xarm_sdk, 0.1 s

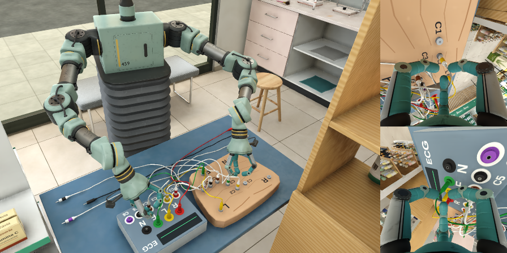R 731 -109 117, 41 39 -83, -90 34 -29, 21, tips 0 -19 132, 16 9 133, -17 10 133. L 676 251 103, 46 -13 -88, 66 71 24, 21, tips 0 18 132, 15 -9 132, -18 -10 133. Base. Camera 1313 -240 929, -73 32 -61, 37 93 4
right.set_servo_cartesian([731.2, -108.8, 116.9, -160.9, 28.9, -101.0])
right.set_gripper_position(128)
right.move_thumb(0.0, -18.6, 132.5)
right.move_index(15.6, 9.0, 132.7)
right.move_middle(-17.0, 9.7, 132.7)
left.set_servo_cartesian([676.4, 250.6, 103.4, 165.0, 24.4, 130.9])
left.set_gripper_position(128)
left.move_thumb(0.0, 18.2, 132.5)
left.move_index(15.4, -8.9, 132.3)
left.move_middle(-17.8, -9.5, 132.9)
base.move(0.0, 0.0, 0.0)

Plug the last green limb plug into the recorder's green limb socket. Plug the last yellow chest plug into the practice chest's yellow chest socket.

right.set_servo_cartesian([695.6, -142.9, 134.0, -161.5, 25.9, -98.7])
right.set_gripper_position(130)
right.move_thumb(0.0, -17.9, 132.8)
right.move_index(15.5, 8.7, 132.8)
right.move_middle(-16.5, 9.1, 133.2)
left.set_servo_cartesian([638.2, 272.6, 119.4, 165.3, 21.9, 129.0])
left.set_gripper_position(124)
left.move_thumb(0.0, 18.4, 132.9)
left.move_index(15.3, -8.9, 132.6)
left.move_middle(-16.5, -9.4, 132.8)
base.move(0.0, -0.1, 0.0)
